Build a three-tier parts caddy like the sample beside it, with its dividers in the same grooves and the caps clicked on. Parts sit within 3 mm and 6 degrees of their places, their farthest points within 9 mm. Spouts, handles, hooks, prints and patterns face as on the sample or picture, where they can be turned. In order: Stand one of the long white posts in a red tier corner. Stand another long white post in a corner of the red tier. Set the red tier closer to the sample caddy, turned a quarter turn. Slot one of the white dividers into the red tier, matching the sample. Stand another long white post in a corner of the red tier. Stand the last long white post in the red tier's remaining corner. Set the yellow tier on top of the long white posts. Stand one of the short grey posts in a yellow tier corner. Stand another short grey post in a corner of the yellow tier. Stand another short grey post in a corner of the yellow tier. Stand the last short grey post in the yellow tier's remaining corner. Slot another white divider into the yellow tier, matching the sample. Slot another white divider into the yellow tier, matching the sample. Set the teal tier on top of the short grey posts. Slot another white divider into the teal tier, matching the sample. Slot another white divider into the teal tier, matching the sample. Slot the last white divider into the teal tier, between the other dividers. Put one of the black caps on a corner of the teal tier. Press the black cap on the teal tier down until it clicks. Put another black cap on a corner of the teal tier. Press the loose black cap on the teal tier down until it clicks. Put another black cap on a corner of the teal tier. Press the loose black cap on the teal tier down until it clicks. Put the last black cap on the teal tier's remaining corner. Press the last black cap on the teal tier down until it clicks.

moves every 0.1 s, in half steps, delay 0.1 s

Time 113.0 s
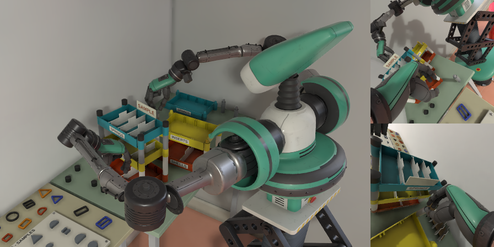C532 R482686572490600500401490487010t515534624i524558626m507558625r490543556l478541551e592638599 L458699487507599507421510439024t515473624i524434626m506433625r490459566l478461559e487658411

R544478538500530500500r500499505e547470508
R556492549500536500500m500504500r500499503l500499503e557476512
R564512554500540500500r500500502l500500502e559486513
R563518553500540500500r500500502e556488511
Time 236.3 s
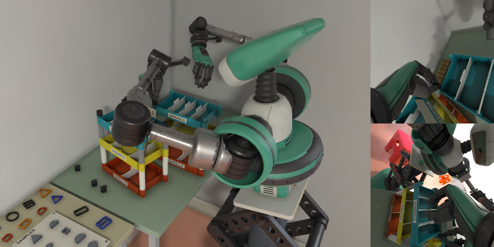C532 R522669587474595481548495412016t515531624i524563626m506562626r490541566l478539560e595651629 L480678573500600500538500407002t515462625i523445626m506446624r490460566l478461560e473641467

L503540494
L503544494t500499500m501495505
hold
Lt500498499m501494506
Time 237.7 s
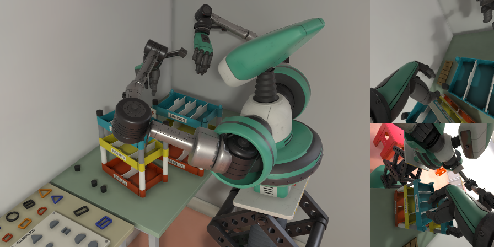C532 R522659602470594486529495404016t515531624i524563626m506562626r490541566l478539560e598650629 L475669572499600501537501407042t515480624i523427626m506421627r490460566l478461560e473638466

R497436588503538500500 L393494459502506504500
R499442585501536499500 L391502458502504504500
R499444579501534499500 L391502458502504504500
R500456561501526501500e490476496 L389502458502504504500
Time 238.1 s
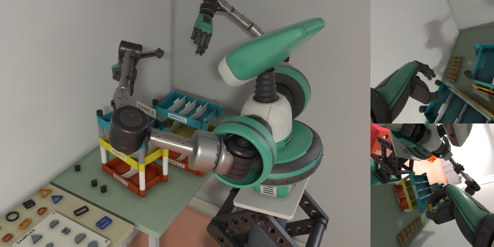C532 R522644622468594495500494400016t515531624i524563626m506562626r490541566l478539560e597645628 L451667562497600502534503406039t515481624i523426626m506426626r490460566l478461560e472642458

R500468541501518501500 L390502459502504504500
R499484521 L390502456502504507500
L394506458502504507500
L401512462502504504500e499508507
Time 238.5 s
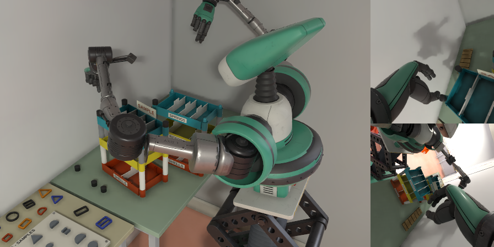C532 R522639630467594498489494401016t515531624i524563626m506562626r490541566l478539560e596643628 L432667555494600503531505405039t515481625i523426626m506426626r490460566l478461560e471645457

L410524467502504504500
L424538472
L440558476502502504500
L459574483502504504500
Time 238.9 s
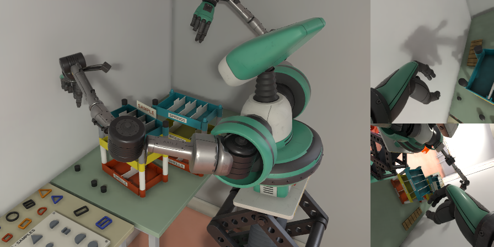C532 R522639630467594498489495401016t515531624i524563626m506562626r490541566l478539560e596643628 L413672548492600504528507404039t515481625i523426626m506426626r490460566l478461560e471648459

L473588488502504507500
L484602493502504507500e498544482
L494612497502504504500e500546483
L501616499502504504500e501550484
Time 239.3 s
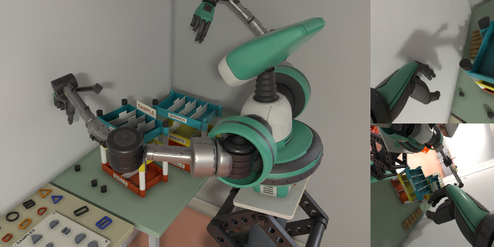C532 R522639630467594498489495401016t515531624i524563626m506562626r490541566l478539560e596643628 L406689545488599506525509404039t515481625i523426626m506426626r490460566l478461560e470656457

L501618499502504504500e503554489
L501618499503504506500e504552490
L501618499502504504500e506552500
L501614499502504504500e509552505
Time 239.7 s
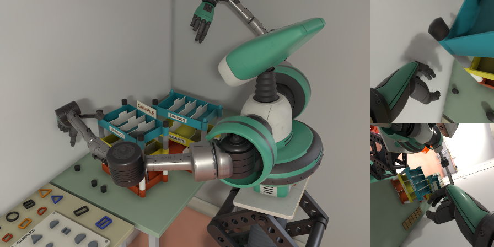C532 R522639630467594498489495401016t515531624i524563626m506562626r490541566l478539560e596643628 L406713545485599507522510403039t515481625i523426626m506426626r490460566l478461560e470666455

L500606500502504504500e510548510
L501584499
L503556500501502501500
L501526501
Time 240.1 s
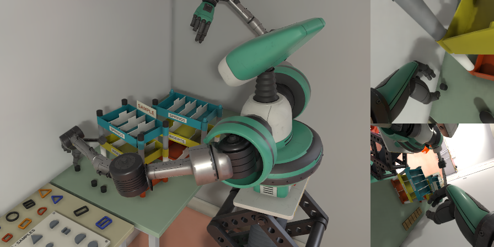C532 R522639630467594498489495401016t515531624i524563626m506562626r490541566l478539560e595643628 L406735545483598508519511403039t515481625i523426626m506426626r490460566l478461560e472676456

hold
hold
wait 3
R500500500 L499498499
hold
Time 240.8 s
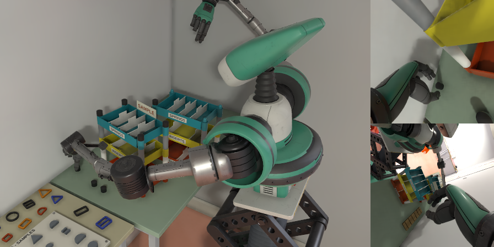C532 R522639630467594498489495401016t515531624i524563626m506562626r490541566l478539560e595643628 L406738545483598509519512403039t515481625i523426626m506426626r490460566l478461560e473678457

hold
R500500500
hold
L500502500t500497500i500503500m500504500
L500516503t500495500i500506500m500506500
L502528504499498501500t500495500m500506500
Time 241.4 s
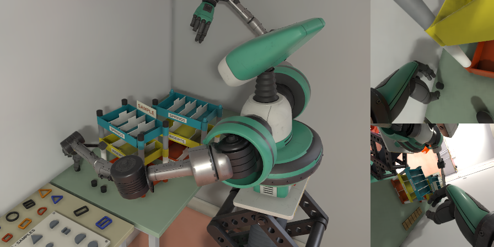C532 R522639630467594498489495401016t515531624i524563626m506562626r490541566l478539560e595643628 L406739545483598509519512403034t515478625i523429626m506429626r490460566l478461560e473678458

L502530504t500495500i500506500m500506500
L501522501t500495500i500506500m500506500
L500510500t500495500i500506500m500506500
Lt500495500i500506500m500506500
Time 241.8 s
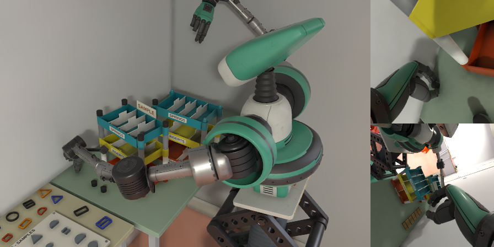C532 R522639630467594498489495401016t515531624i524563626m506562626r490541566l478539560e595643628 L406744545483598508520511403022t515473625i523436626m506436626r490460566l478461560e473680459

Lt500495500i500506500m500506500
Lt500500499i500506500m500502500
Lt500496499i500502499m500503499
Lt501490497i500503498m500505497r500500498l500500498
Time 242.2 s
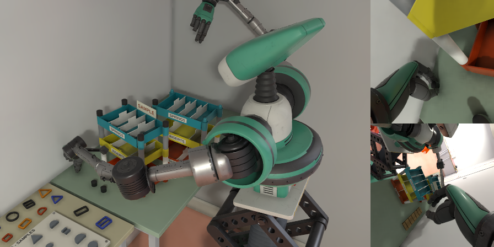C532 R522639630467594498489495401016t515531624i524563626m506562626r490541566l478539560e595643628 L406744546482598508520512403016t515472625i524441626m506440626r490460566l478461560e473681459

Lt501486497i499503498m500505497r500500497l501500497
L500498500i499504499
L500484500t501489497m499505498r500500497l501499497
L500466500r500500497
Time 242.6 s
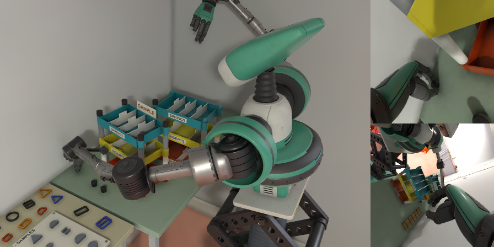C532 R522639630467594498489495401016t515531624i524563626m506562626r490541566l478539560e595643628 L406743545483598508520511403014t515469624i524440626m507440626r491460563l479461557e473680459

L500442500i499505498l501500498
L499426499r499500497l500500498e491462483
L500406500e491454483
L500394500m500506498r500500497l500500498e493454485
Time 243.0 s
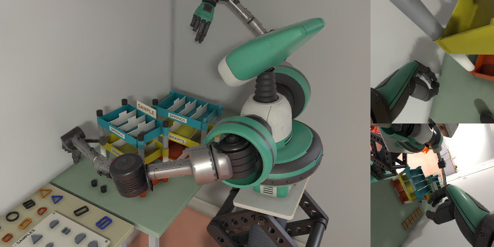C532 R522639630467594498489495401016t515531624i524563626m506562626r490541566l478539560e595643628 L406729545482598508520512403014t515470624i523441625m506440626r490460560l479460554e472673456

L501386501e493452487
R500500500 L501388499r500499498l500499498e493452493
L500386500e494452500
L501386501e497454503
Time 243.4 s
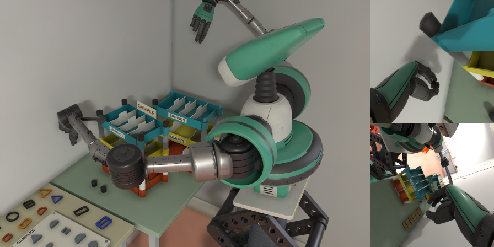C532 R522639630467594498489495401016t515531624i524563626m506562626r490541566l478539560e595643628 L406706546482598508520512403014t515470624i523441625m506440626r490459557l478459552e470664454

L509392505r500499499l500499499e497456506
L519400509e500458503
L530412518e502460504
L543426524r499499499
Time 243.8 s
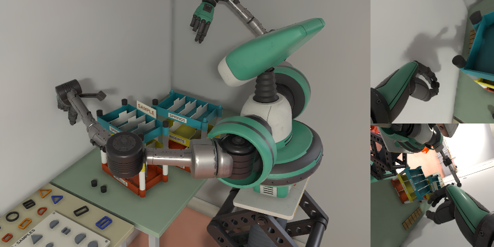C532 R521639630467594498489495401016t515531624i524563626m506562626r490541566l478539560e595643628 L409685547482598508520512403014t515470624i523441625m506440626r490458556l478458551e470655454

L559442534
L572456541
L583470549
L592480554
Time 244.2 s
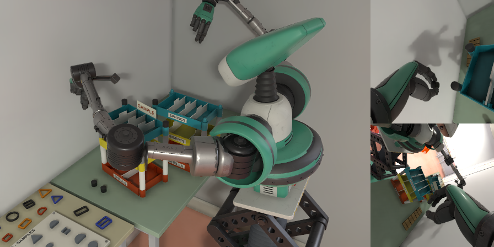C532 R522639630467594498489495401016t515531624i524563626m506562626r490541566l478539560e595643628 L423676556482598508520512403014t515470624i523441625m506440626r490458556l478458551e470651455

L598484557t500488497i499505499r500499500e502480516
L598486557t501486496i499506498m500507497e503476520
L598486557t501485496i499507498m500508497e504478528
L596486555e505478532
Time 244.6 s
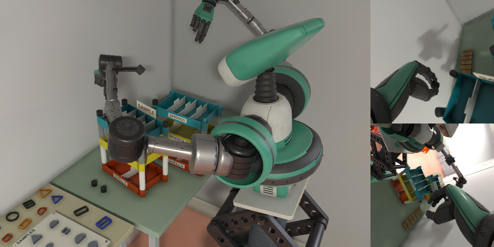C532 R522639630467594498489495401016t515531624i524563626m506562626r490541566l478539560e595643628 L442673567482598508520512403014t515469624i524441625m506440626r490457556l478458551e471646460

L599488555
L599486555
L599486555
L596486555
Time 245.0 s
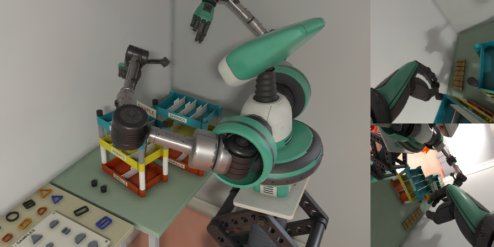C532 R522639630467594498489495401016t515531624i524563626m506562626r490541566l478539560e595643628 L460671577482598508520511403014t515469624i524441625m507440626r490457556l478458551e472643466

L596486555e518472556
L596486555
L596492555
L593502553
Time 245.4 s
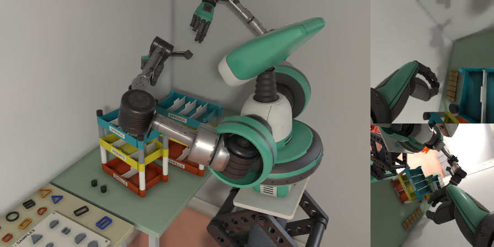C532 R522639630467594498489495401016t515531624i524563626m506562626r490541566l478539560e595643628 L479668589482598508520512403014t515469624i524441625m507440626r490457556l478458551e476638478

L579518545
L559530534
L534538519e508508521
L516536507e502506507
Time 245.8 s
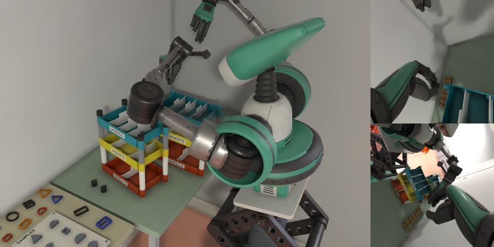C532 R522639630467594498489495401016t515531624i524563626m506562626r490541566l478539560e595643628 L494672597482598508520511403014t515469624i524441625m507440626r490457556l478458551e480637489

L503522500
hold
hold
hold
L501504499506500503500
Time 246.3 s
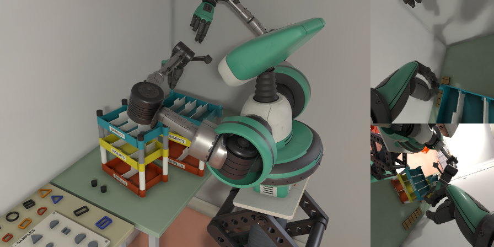C532 R522639630467594498489495401016t515531624i524563626m506562626r490541566l478539560e595643628 L495676598482598508520512403014t515469624i524441625m507440626r490457556l478458551e480638490

L501510496509500505500
L503518494
L503522497
L500524500
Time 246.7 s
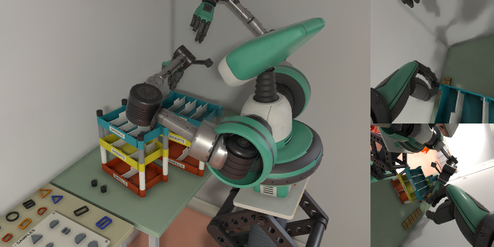C532 R522639630467594498489495401016t515531624i524563626m506562626r490541566l478539560e595643628 L495678597480597512520516403014t515469624i524441625m507440626r490457556l478458551e479639489

L500520500
L500512500
hold
hold
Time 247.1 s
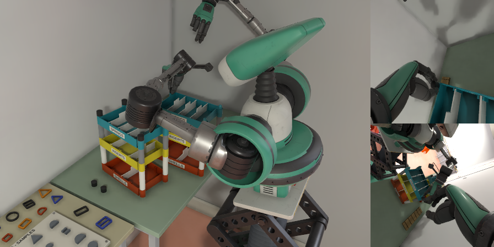C532 R522639630467594498489495401016t515531624i524563626m506562626r490541566l478539560e595643628 L495681597480597512520516403014t515469624i524441625m507440626r490457556l478458551e479641489

hold
L500502500t502489497i499505498m499506497
L500500500t501496499i500502499m500502499
L500498500t500501500i500499500m500499500
